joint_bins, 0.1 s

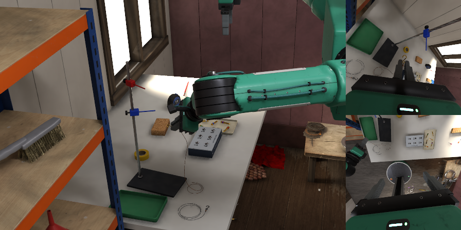R joints 120 46 -94 116 -63 97 -109, 466 -184 1317, 0 0 -100, 0 -100 0, 110. L joints 97 29 -122 111 27 -40 -41, 627 30 1033, 61 -41 -67, 10 -80 59, 7. Torso joints 765. Camera 293 1468 1890, 20 -85 -48, -98 -19 -6

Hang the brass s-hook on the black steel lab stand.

128 128 128 128 128 128 128 255 125 131 131 129 105 127 124 18 128
